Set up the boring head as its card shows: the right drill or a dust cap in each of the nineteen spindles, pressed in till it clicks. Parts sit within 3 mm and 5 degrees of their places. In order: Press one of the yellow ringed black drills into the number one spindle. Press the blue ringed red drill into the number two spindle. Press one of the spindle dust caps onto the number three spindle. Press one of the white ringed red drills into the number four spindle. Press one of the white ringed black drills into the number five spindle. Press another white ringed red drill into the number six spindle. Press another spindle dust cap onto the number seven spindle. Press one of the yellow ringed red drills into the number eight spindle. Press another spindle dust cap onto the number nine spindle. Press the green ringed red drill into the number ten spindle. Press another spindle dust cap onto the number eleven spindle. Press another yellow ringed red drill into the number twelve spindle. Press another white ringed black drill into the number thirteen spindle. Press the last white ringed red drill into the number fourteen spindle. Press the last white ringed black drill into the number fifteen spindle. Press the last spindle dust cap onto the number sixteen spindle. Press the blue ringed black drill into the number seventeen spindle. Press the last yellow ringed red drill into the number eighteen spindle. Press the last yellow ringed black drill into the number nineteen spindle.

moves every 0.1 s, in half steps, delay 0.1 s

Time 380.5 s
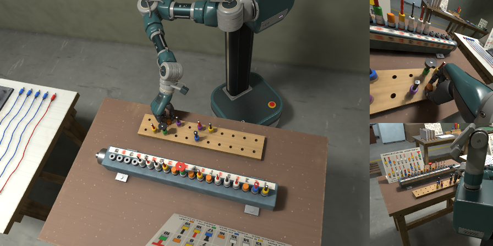C561 R450765395515597481422500437006t516532624i516562625m506544572r490541564l478540557e441707500

R502494499m500500497r500500497l501501498
R502486499i505473488m500500497r500500497l500500498
R503466500m500500497r500500497l500500498
R503444500m500500497r500500497l500500498
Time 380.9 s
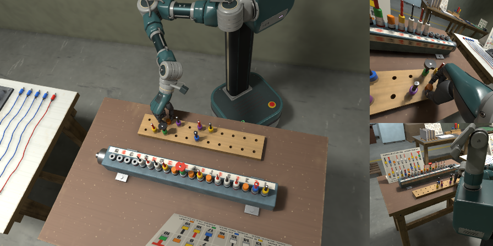C561 R450763394515597481422500437006t516532624i516561625m506544568r490541561l479540555e441707500

R503420500e500480500
R500406494m500500497r500501498l500501498
R486412472500494500500
R471430446502488499500
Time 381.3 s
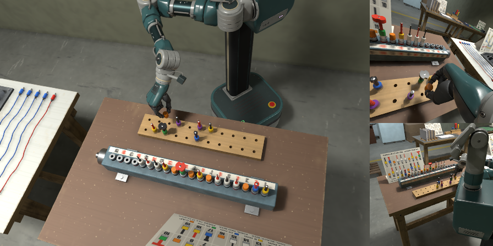C561 R450745394515597481422500437006t515532624i516561625m506544565r490541558l479541552e441702500

R458456425502480499500m500501498r499501499l500501499e482498436
R452478415500472500500
R449490412498468501500
R448496413498466501500r500501499
